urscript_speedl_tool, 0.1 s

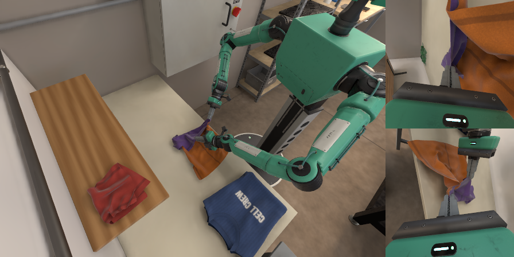R 153 886 726, -28 65 -71, -55 -71 -43, 3. L 77 908 577, -73 53 43, 42 85 -32, 2. Base. Camera 1776, 4 81 58, 100 -5 0

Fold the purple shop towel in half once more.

speedl(in_tool([0.000, 0.000, 0.000, 0.00, 0.00, 0.00]), a=5) # right
rq_move(254) # right
speedl(in_tool([-0.051, 0.013, 0.008, -0.04, 0.03, 0.01]), a=5) # left
rq_move(242) # left
set_base([0.000, 0.000, 0.00])
